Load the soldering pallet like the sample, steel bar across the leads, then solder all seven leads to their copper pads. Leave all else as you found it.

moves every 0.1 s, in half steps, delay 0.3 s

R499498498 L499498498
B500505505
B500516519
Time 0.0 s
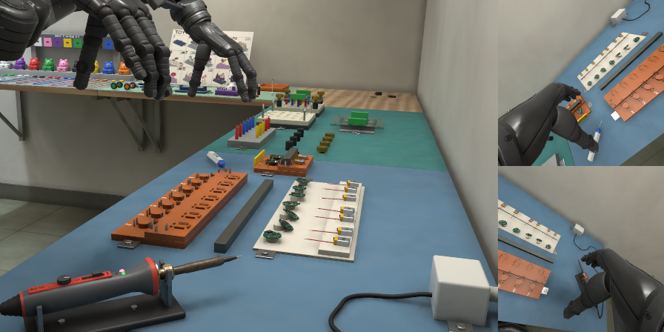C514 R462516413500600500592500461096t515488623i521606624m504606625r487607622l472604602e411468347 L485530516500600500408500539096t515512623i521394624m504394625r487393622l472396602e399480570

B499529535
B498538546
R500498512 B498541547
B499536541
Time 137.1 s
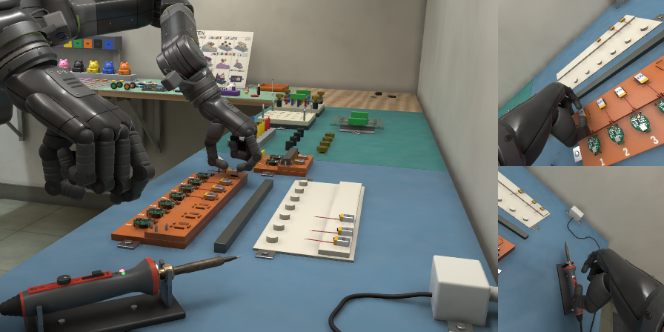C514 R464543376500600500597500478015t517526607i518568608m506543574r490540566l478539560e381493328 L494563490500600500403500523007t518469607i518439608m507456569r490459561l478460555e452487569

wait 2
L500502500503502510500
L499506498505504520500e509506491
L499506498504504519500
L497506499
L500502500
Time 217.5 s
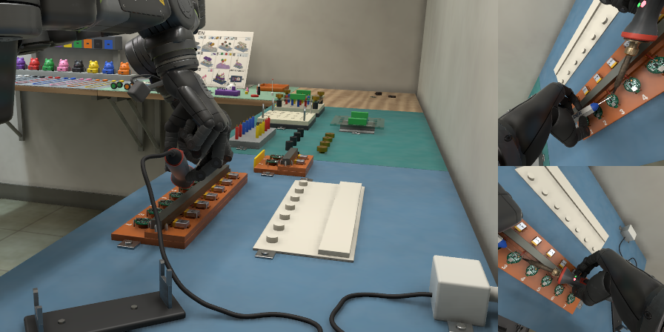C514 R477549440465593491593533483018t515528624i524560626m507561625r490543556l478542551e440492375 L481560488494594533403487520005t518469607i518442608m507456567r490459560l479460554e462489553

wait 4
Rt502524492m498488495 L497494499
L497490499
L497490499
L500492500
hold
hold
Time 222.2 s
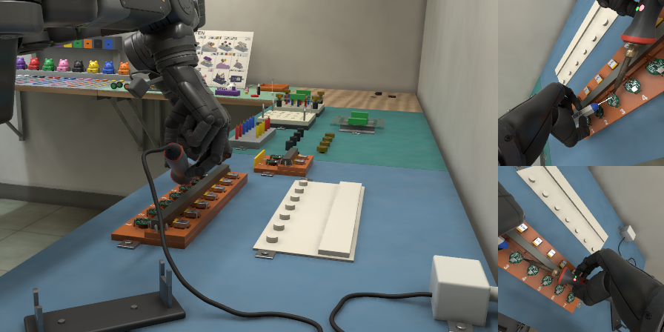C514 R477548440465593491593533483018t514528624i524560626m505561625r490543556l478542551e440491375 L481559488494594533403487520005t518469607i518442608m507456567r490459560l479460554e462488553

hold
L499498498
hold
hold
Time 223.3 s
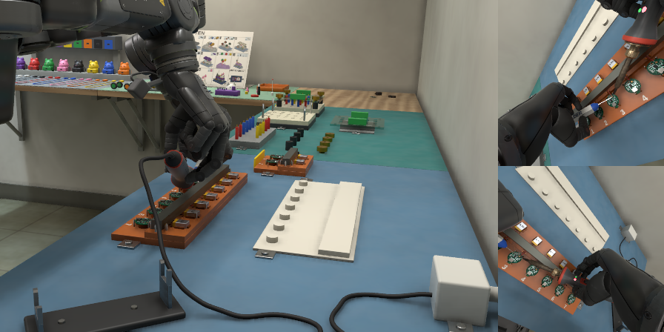C514 R477550440465593491593533483018t514528624i524560626m505561625r490543556l478542551e440491375 L481559488494594533403487520005t518469607i518442608m507456567r490459560l479460554e462488553

L498500501
hold
hold
hold
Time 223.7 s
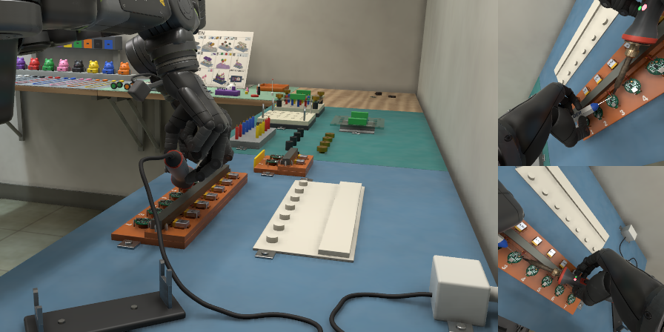C514 R477550440465593491593533483018t514528624i524560626m505561625r490543556l478542551e440491375 L481560488494594533403487520005t517469606i518441608m507456568r490459560l479460554e462489553

hold
hold
hold
R497496499 L497492499
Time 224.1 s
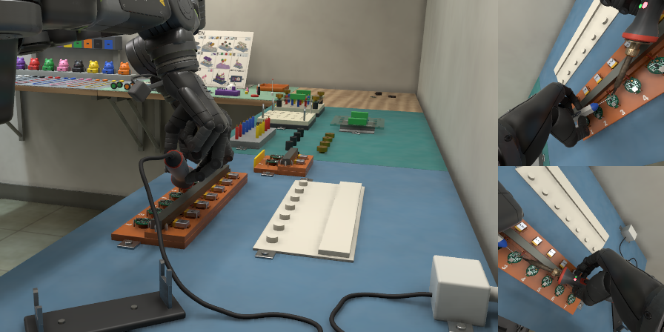C514 R477550440465593491593533483018t514528624i524560626m505561625r490543556l478542551e440491375 L481560488494594533403487520005t517469606i518441608m507456568r490459561l479460554e462489554

R497492499 L497488499
R496486497 L497488499
R496484493 L497490495
R492482477 L492488477t499500500i501504499e510488476
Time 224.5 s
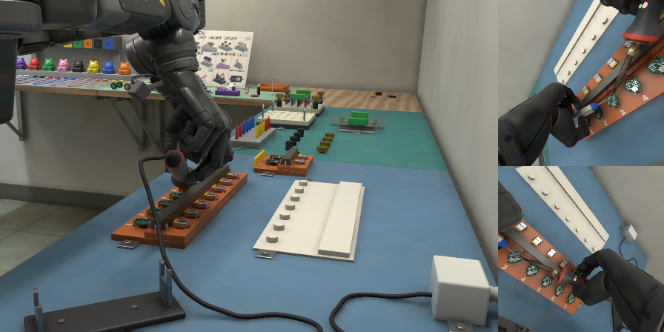C514 R477550440465593491593533483018t514528624i524560626m505561625r490543556l478542551e440491375 L481560488494594533403487520005t517469606i518441608m507456568r490459561l479460554e462489554

R487482461 L487488457e518486455
R486490451 L483496445e523490443
R486500451 L483504445e523502443
R490504469t501524492m500488494 L488506466
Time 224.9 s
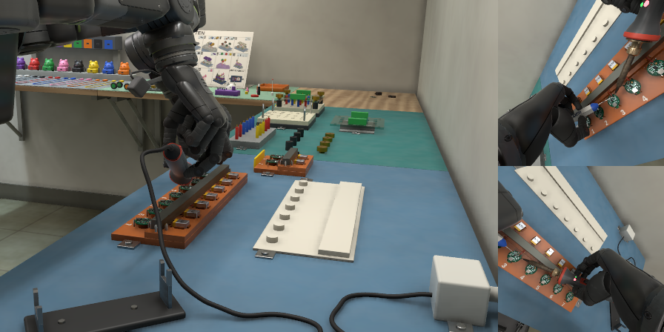C514 R477547438465593490593533483018t514528624i524560626m505561625r490543556l478542551e439490374 L481558487494594532403487520005t517469606i518441608m507456568r490459561l479460554e463487552

R494500490
L498498501
hold
hold
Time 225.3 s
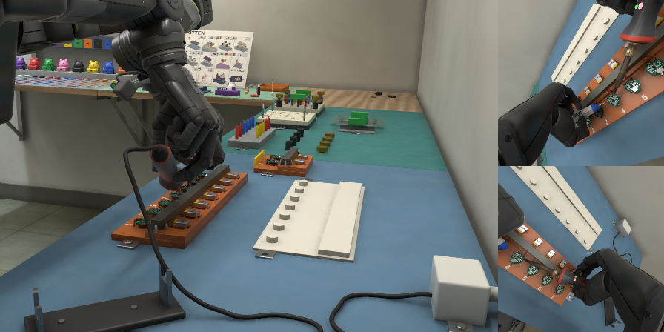C514 R474547429466593491593533483018t514528624i524560626m505561625r490543556l478542551e435490366 L478558477494594533403487520005t517469607i519442608m507456568r490459561l479460554e467487542

R499498498
hold
hold
hold
Lt500499499i500503498
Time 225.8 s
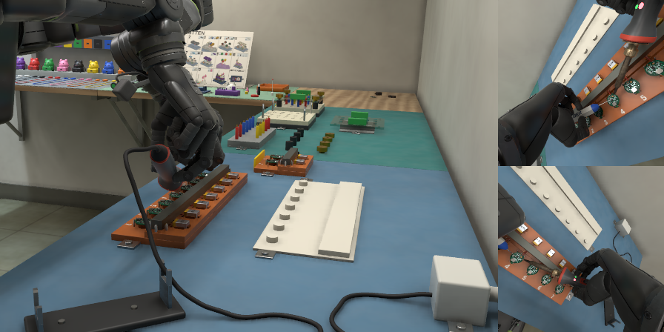C514 R474547429465593490593533483018t514527624i524560626m505561625r490543556l478542551e435490366 L478558477494594533403487520005t517469607i519442608m507456568r490459561l479460554e467487542

hold
R501500502 L504502500
R502502503 L507504501
R501504502 L507504501
R500504500
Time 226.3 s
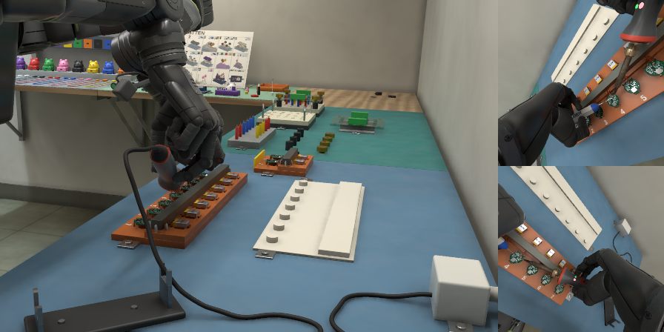C514 R474547429465593491593533483018t514527624i524560626m505561625r490543556l478542551e435490366 L478558477494594533403487520005t517469606i518442608m507456568r490459561l479460554e467487542

R498504497
R498504497
hold
L497498499
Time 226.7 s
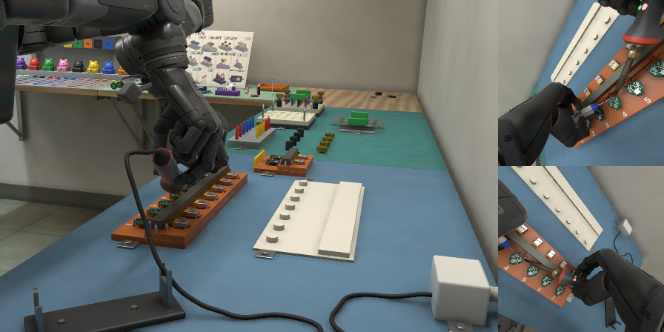C514 R475548430466593490593533483018t514527624i524560626m505561625r490543556l478542551e435491366 L480559477494594533403487520005t517469606i518442608m507456568r490459561l479460554e467488542

hold
hold
hold
hold
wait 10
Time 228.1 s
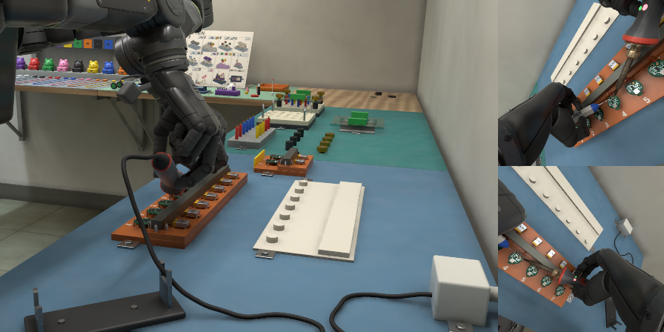C514 R475549429465593491593533483018t514527624i524560625m505561625r490543556l478542551e435491366 L479560477494594533403487520005t517469606i518442608m507456568r490459561l479460554e467488542

hold
hold
Lt501499500
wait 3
L496498500
L494500501
L496502500
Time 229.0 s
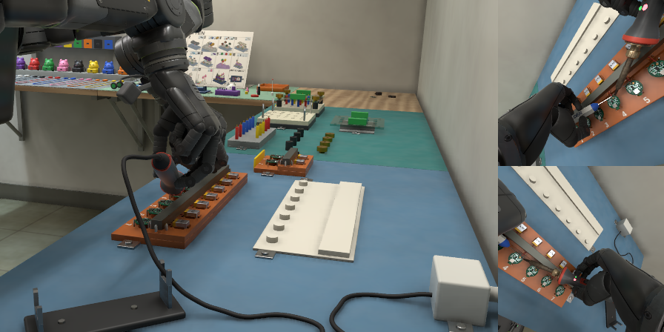C514 R475549429465593491593533483018t514527624i524560625m505561625r490543556l478542551e435491366 L479560477494594533403487520005t518469607i518442608m507456568r490459561l479460554e467488542

L497502499
hold
L497500499
hold
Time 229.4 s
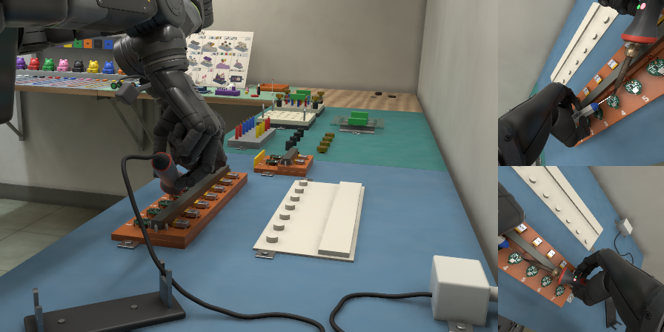C514 R475549429465593491593533483018t514527624i524560625m505561625r490543556l478542551e435491366 L479560477494594533403487520005t518469607i518442608m507456568r490459561l479460554e467488542

L498500501
hold
hold
hold
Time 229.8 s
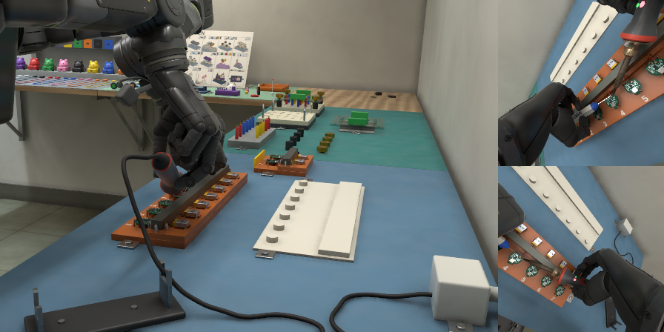C514 R475549429465593491593533483018t514527624i524560625m505561625r490543556l478542551e435491366 L479560477494594533403487520005t518469607i518442608m507456568r490459561l479460554e467488542

hold
hold
hold
hold
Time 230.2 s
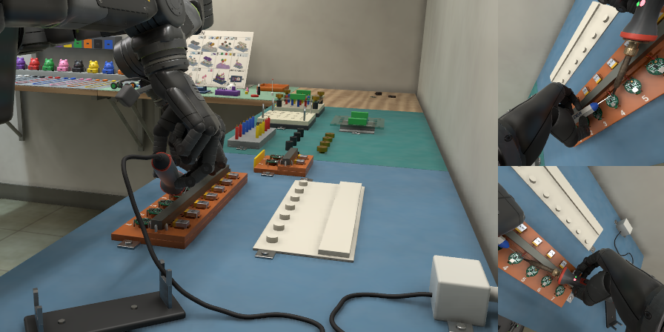C514 R475549429465593491593533483018t514527624i524560625m505561625r490543556l478542551e435491366 L479561477494594533403487520005t518469607i518442608m507456568r490459561l479460554e467488542

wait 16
Lt499499499
hold
hold
hold
hold
hold
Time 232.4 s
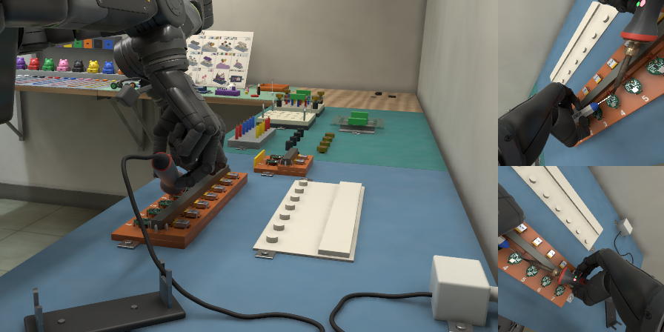C514 R475549429465593491593533483018t514527624i524560625m505561625r490543556l478542551e435491366 L479561477494594533403487520005t518469607i518442608m507456568r490459561l479460554e467488542

hold
hold
hold
hold
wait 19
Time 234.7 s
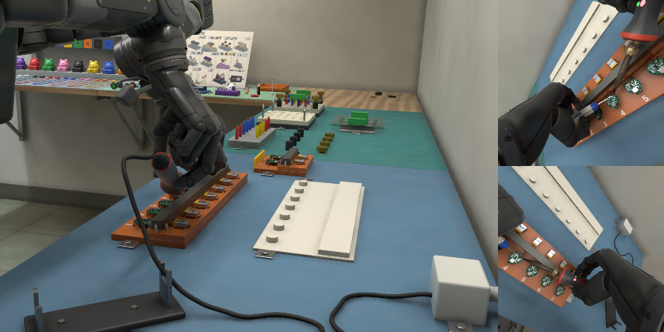C514 R475549429465593491593533483018t514527624i524560625m505561625r490543556l478542551e435491366 L479561477494594533403487520005t518469607i518442608m507456568r490459561l479460554e467488542

hold
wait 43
L497494499
L497490499
L497490499
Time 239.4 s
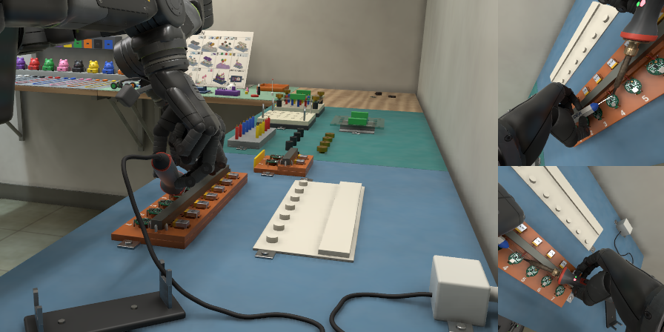C514 R475549429465593491593533483018t514527624i524560625m505561625r490543556l478542551e435491366 L479561477494594533403487520005t518469607i518442608m507456568r490459561l479460554e467488542

L496492500
hold
hold
hold
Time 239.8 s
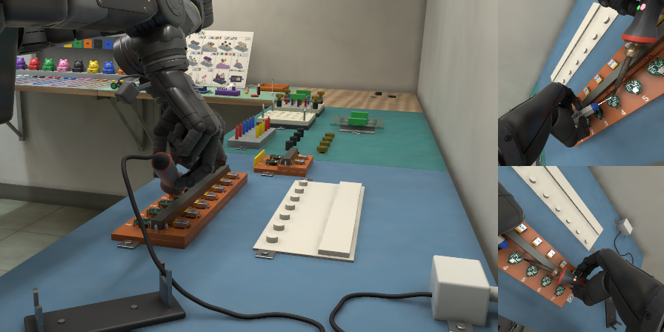C514 R475549429465593491593533483018t514527624i524560625m505561625r490543556l478542551e435491366 L479559477494594533403487520005t518469607i518442608m507456568r490459561l479460554e467488542

hold
L497498499
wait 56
L499500498
hold
L497500499
L498500501
hold
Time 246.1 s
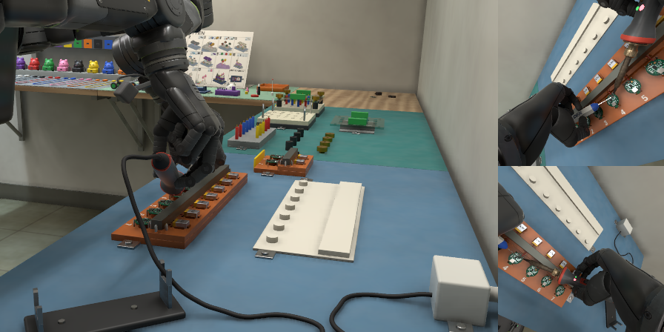C514 R475549429465593491593533483018t514527624i524560625m505561625r490543556l478542551e435491366 L478559477494594533403487520005t518469607i518442608m507456568r490459561l479460554e467488542

L498500501
hold
hold
hold
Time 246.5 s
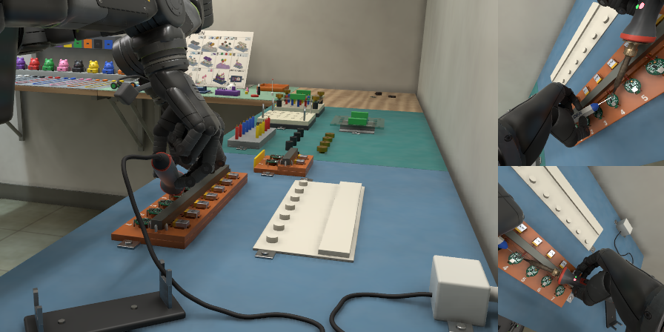C514 R475549429465593491593533483018t514527624i524560625m505561625r490543556l478542551e435491366 L478560477494594533403487520005t517469607i518442608m507456568r490459561l479460554e467488542

hold
hold
hold
hold
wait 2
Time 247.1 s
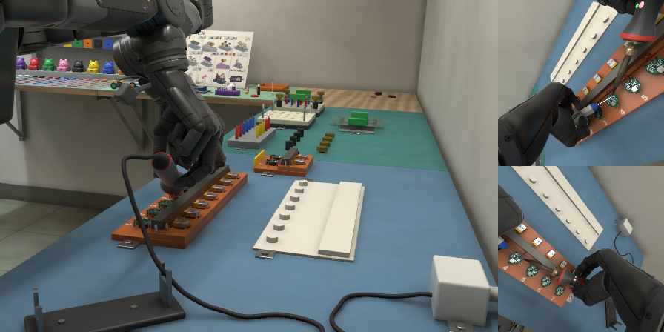C514 R475549429465593491593533483018t514527624i524560625m505561625r490543556l478542551e435491366 L478560477494594533403487520005t517469607i518442608m507456568r490459561l479460554e467488542

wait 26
Rt502525491i497487495m500488493
hold
hold
hold
hold
hold
hold
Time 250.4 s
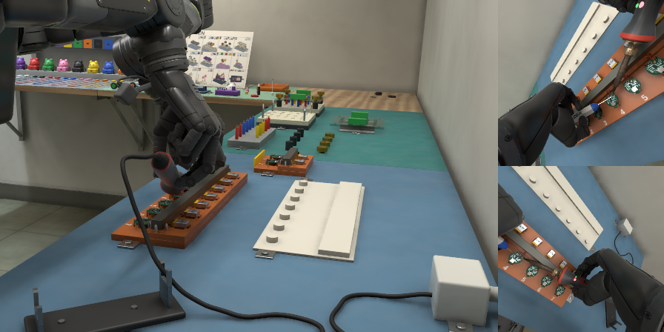C514 R475549429465593491593533483018t514528624i522560625m506561624r490543556l478542551e435491366 L478560477494594533403487520005t517469607i518442608m507456568r490459561l479460554e467488542

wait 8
Rt501525492i499487496m500489495
hold
hold
R497498499
hold
hold
L497494499
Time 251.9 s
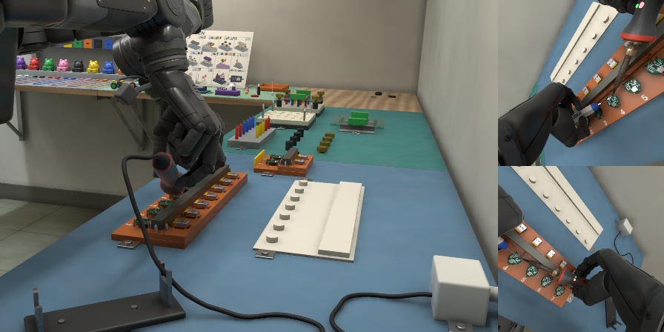C514 R475549429465593491593533483018t514527624i523560626m507561625r490543556l478542551e435491366 L478560477494594533403487520005t517469607i518442608m507456568r490459561l479460554e467488542

L497490499
L499490498
hold
L499496498
L497496499
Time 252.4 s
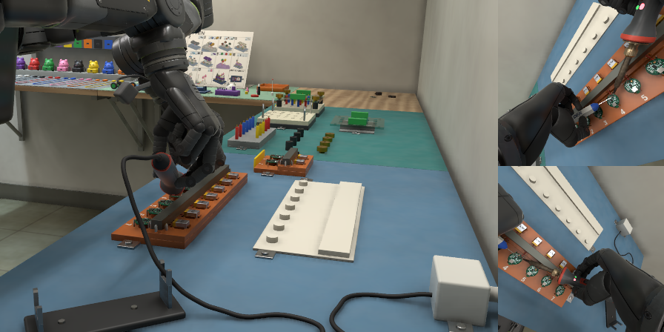C514 R475549429466593491593533483018t514527624i523560626m507561625r490543556l478542551e435491366 L478559477494594533403487520005t517469607i518442608m507456568r490459561l479460554e467488542

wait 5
L498502501
L498506501
hold
L497502499
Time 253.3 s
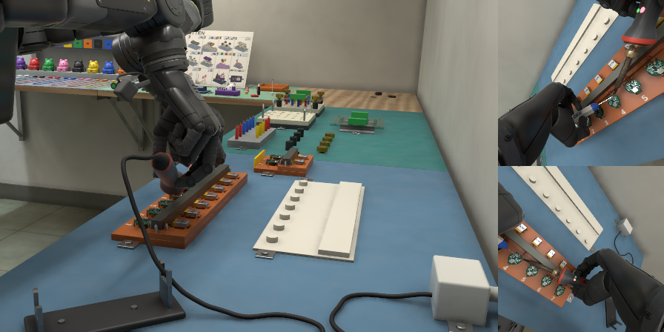C514 R475549429466593491593533483018t514527624i523560626m507561625r490543556l478542551e435491366 L478559477494594533403487520005t517469607i518442608m507456568r490459561l479460554e467487542

L497500499
L497500499
L498500501
hold
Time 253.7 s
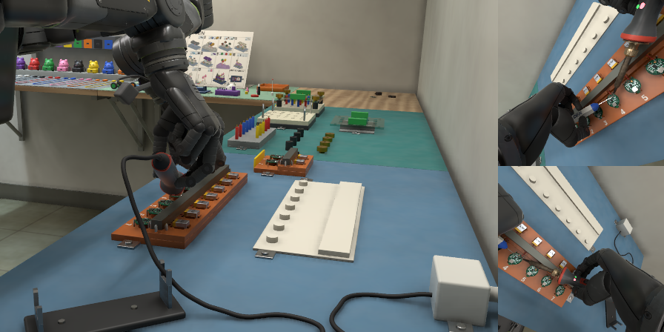C514 R475549429465593491593533483018t514527624i523560626m507561625r490543556l478542551e435491366 L478560477494594533403487520005t517469607i518442608m507456568r490459561l479460554e467488542

hold
Rt502526491
hold
hold
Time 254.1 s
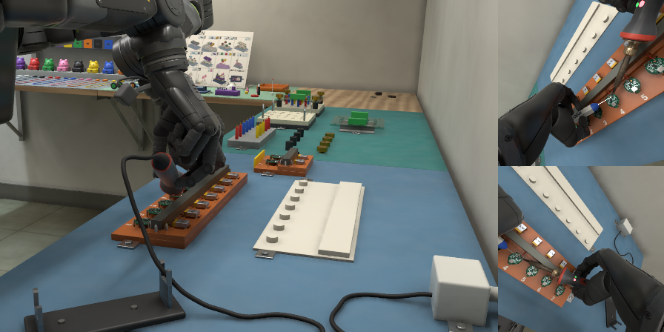C514 R475549429466593491593533483018t514527624i523560626m507561625r490543556l478542551e435491366 L478560477494594533403487520005t517469607i518442608m507456568r490459561l479460554e467488542

hold
R497496499 L499494498
R497492499 L499490498
R499486498 L497488499
R497484495 L496490497
R493482479 L493488479
R487482461 L488488458e511490455
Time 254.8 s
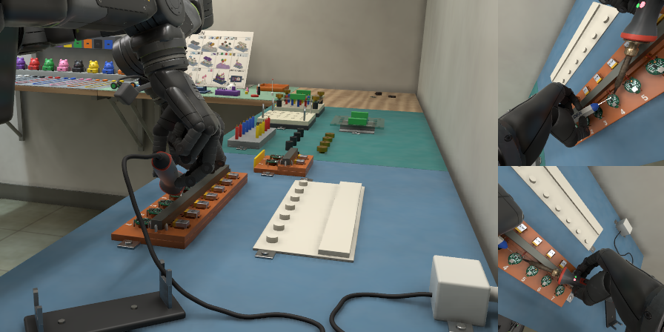C514 R475548429465593491593533483018t514528624i523560626m507561625r490543556l478542551e435491366 L478560477494594533403487520005t517469607i518442608m507456568r490459561l479460554e467488542

R484490451 L483494445e514492439
R485500453 L484504447
R491504471501500502500 L489506465
R496502489
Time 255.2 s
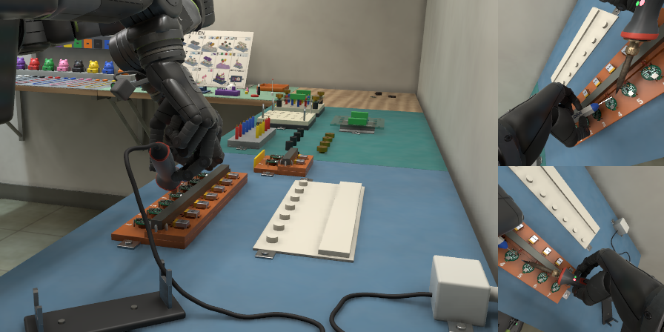C514 R474545426466593490593533483018t514528624i523560626m507561625r490543556l478542551e433490362 L477558473494594532403487520005t517469607i518442608m507456568r490459561l479460554e468487538

hold
hold
hold
hold
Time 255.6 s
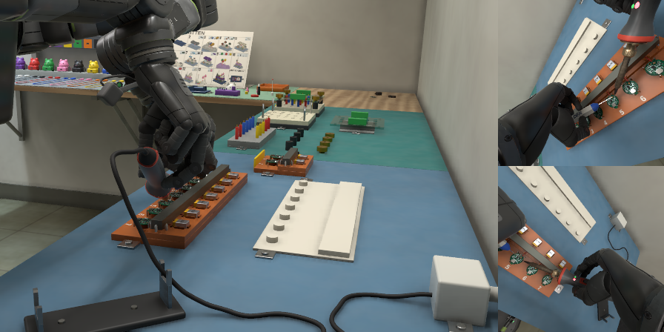C514 R472546419465593491593533483018t514528624i523560626m507561625r490543556l478542551e429490357 L475559466494594533403487520005t517469607i518442608m507456568r490459561l479460554e470487530

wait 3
R499496503 L499498503
hold
hold
R498498501 L498498501
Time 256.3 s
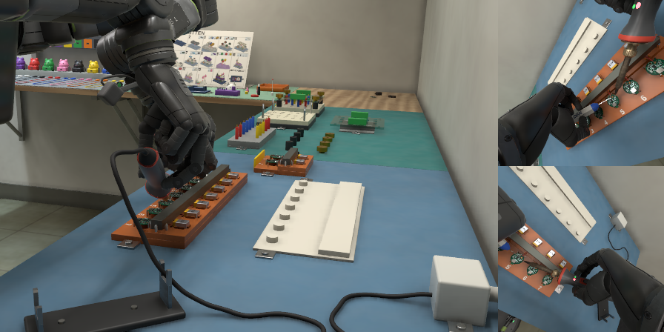C514 R472546419465593491593533483018t514528624i523560626m507561625r490543556l478542551e429490357 L475559466494594533403487520005t517469607i518442608m507456568r490459561l479460554e470487530

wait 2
R501502502 L498500501
R504504503
R504504503
R502504499
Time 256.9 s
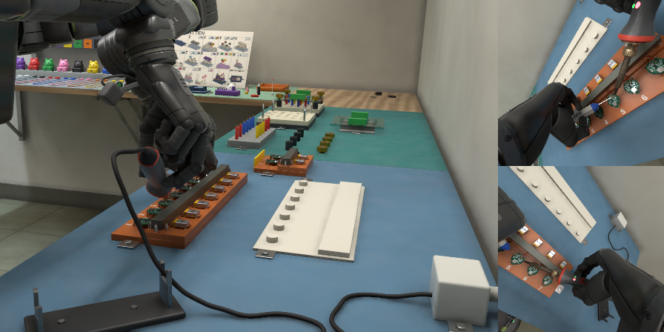C514 R472546419465593491593533483018t514528624i523560626m507561625r490543556l478542551e429490358 L476559466494594533403487520005t517469607i518442608m507456568r490459561l479460554e470487530

R499504498
R498504497
hold
Rt503526491i498487495m499489495
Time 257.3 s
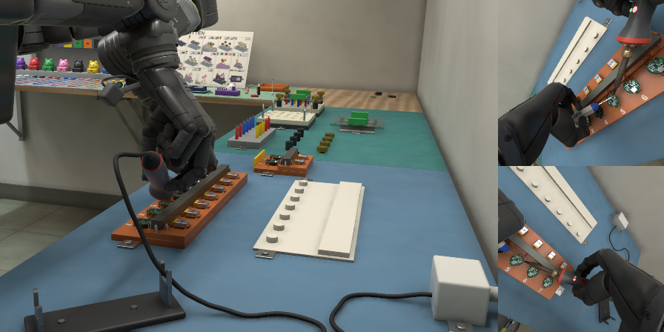C514 R473547420465593491593533483018t514528624i523560626m507561625r490543556l478542551e430491358 L476559466494594533403487520005t517469607i518442608m507456568r490459561l479460554e470487530

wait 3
L500500500
L502502499
L500504500
hold
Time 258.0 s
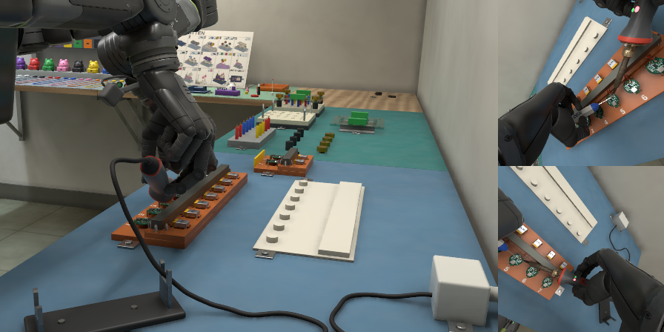C514 R473548419465593491593533483018t514528624i524560626m506561625r490543556l478542551e430492358 L476559466494594533403487520005t517469607i518442608m507456568r490459561l479460554e470487530

hold
L498500501
hold
L498500501
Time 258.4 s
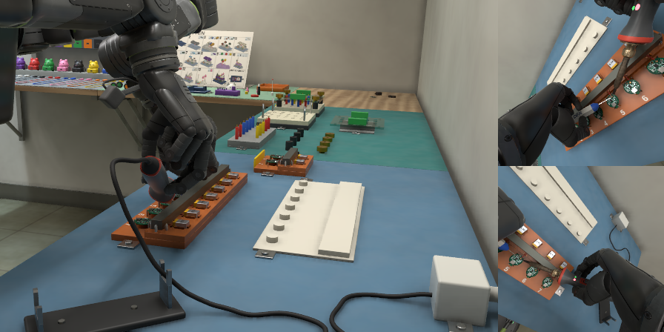C514 R473548419465593491593533483018t514527624i524560626m506561625r490543556l478542551e430492358 L476560466494594533403487520005t517469607i518442608m507456568r490459561l479460554e470488530

hold
hold
hold
hold
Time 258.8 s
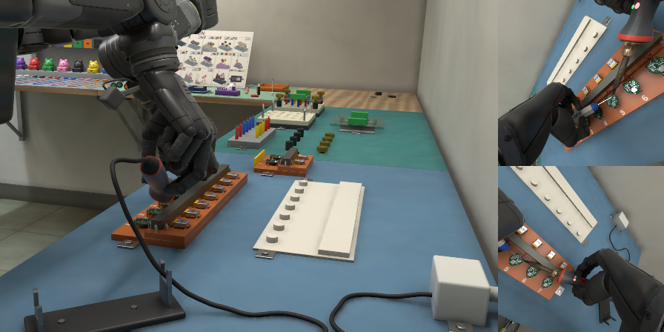C514 R473548419465593491593533483018t514528624i524560626m506561625r490543556l478542551e430492358 L476560466494594533403487520005t517469607i518442608m507456568r490459561l479460554e470488530

hold
R498496501 L498494501
R498492501 L498490501
R499486498 L498488501
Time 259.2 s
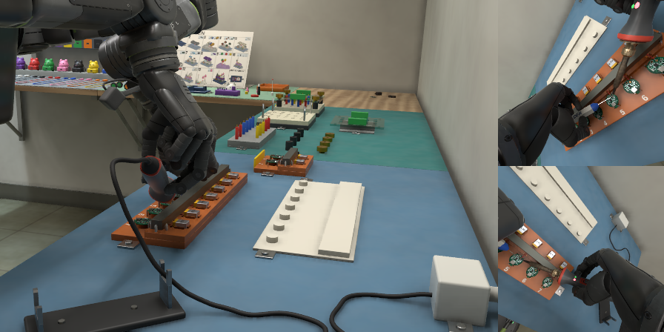C514 R473548419465593491593533483018t514528624i524560626m506561625r490543556l478542551e430492358 L476560466494594533403487520005t517469607i518442608m507456568r490459561l479460554e470488530

R497484495 L498490497
R493482479 L493488479
R488482463 L488488458
R487490452e470496467 L483494445
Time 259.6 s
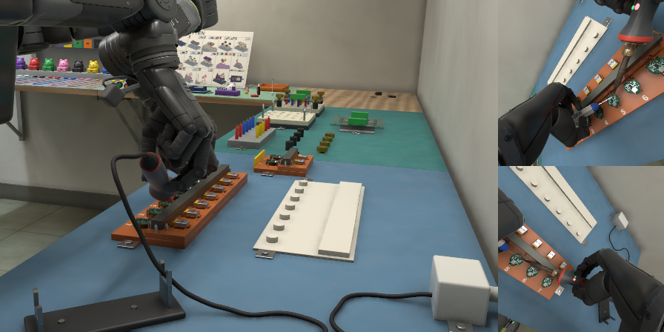C514 R473547419465593491593533483018t515528624i524560626m506561625r490543556l478542551e429491358 L476559467494594533403487520005t517469607i518442608m507456568r490459561l479460554e470487531

R486500455e471500468 L484504447
R491502471e478498478 L489506467
R494500490e490498490
Re500502500
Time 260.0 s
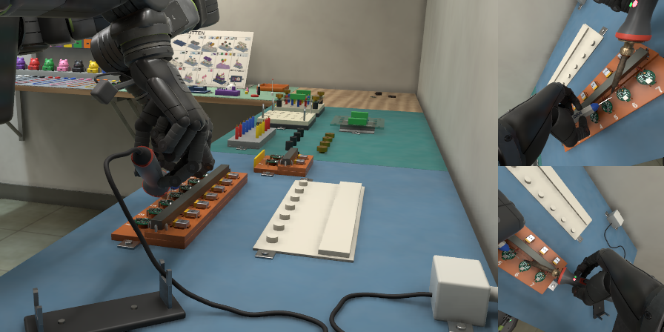C514 R472544413465593491593533483018t515528624i524560626m506561625r490543556l478542551e425490353 L474558460494594533403487520005t517469607i518442608m507456568r490459561l479460554e471487524

Rm499490496
hold
hold
hold
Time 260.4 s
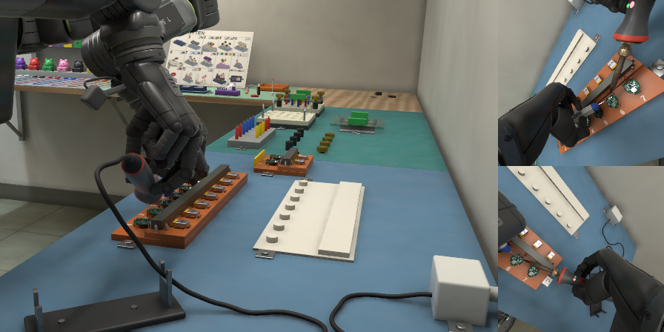C514 R470545409465593491593533483018t515528624i524560626m506561625r490543556l478542551e422490350 L473559455494594533403487520005t517469607i518442608m507456568r490459561l479460554e471488519

R498506501 L499498503
R497514502 L500500504
R497516499
R499508498 L499500503
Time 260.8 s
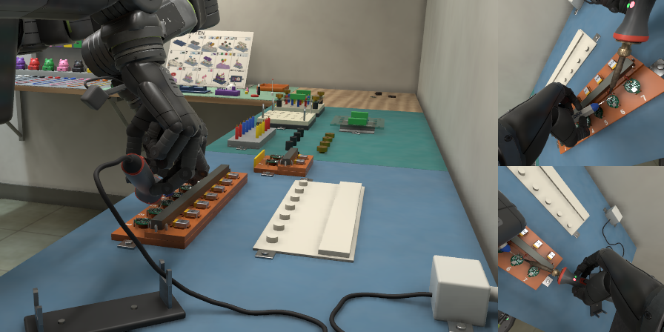C514 R470545409465593491593533483018t515528624i524560626m506561625r490543556l478542551e423490350 L473559455494594533403487520005t517469607i518442608m507456568r490459561l479460554e471488519

R499504498
R497502499
hold
hold
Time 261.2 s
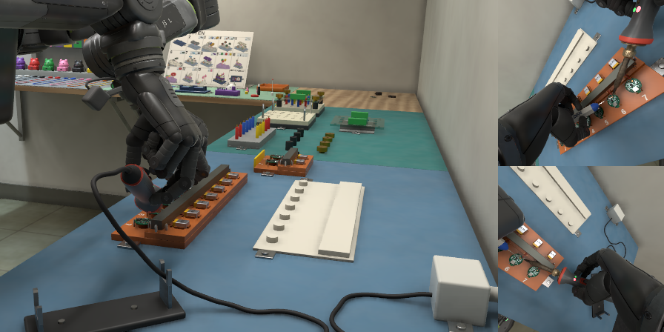C514 R470548409465593491593533483018t515528624i524560626m506561625r490543556l478542551e423492350 L473559456494594533403487520005t517469607i518442608m507456568r490459561l479460554e471488519

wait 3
L500500500
L500502500
L498504501
hold
L498500501
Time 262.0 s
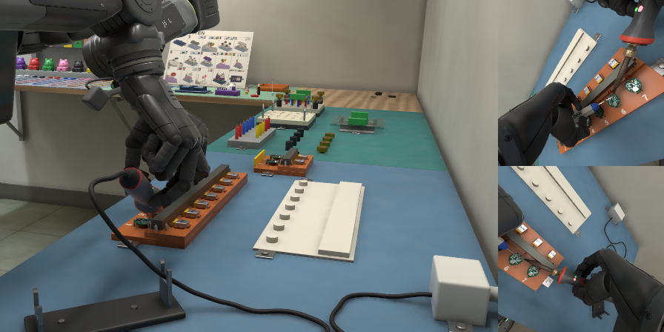C514 R470548408465593491593533483018t515528624i524560626m506561625r490543556l478542551e422492349 L473559456494594533403487520005t517469607i518442608m507456568r490459561l479460554e471488519

L498500501
hold
L499500503
hold
